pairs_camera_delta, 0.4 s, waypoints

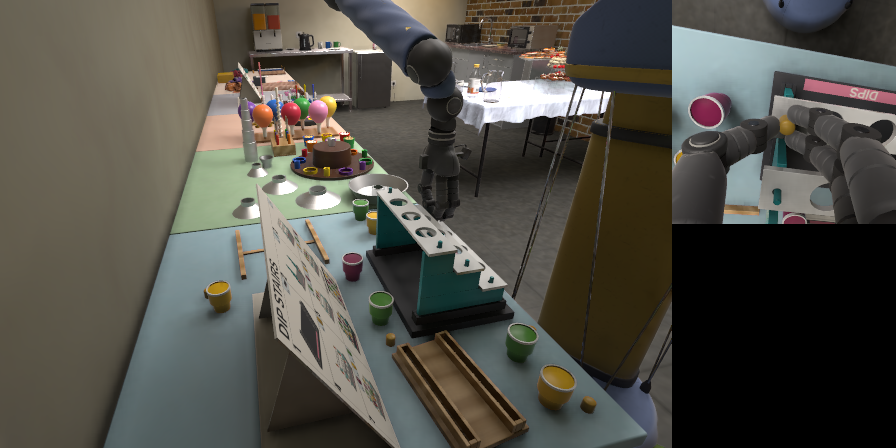R 244 -28 947, 3 89 46, 32 43 -84, 5, tips 0 -15 176, 15 12 178, -15 12 178. Base. Camera 543, -3 -88 -47

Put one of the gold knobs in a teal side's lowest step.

position x=+0 y=+4 z=+2 rotation rx=+0.0 ry=+0.1 rz=+0.0 grip=-5 thumb thumb_x=+0 thumb_y=+4 thumb_z=-1 index index_x=+0 index_y=-2 index_z=-1 middle middle_x=+0 middle_y=-2 middle_z=-1 | base forward=+0 left=+0 turn_left=+0.0
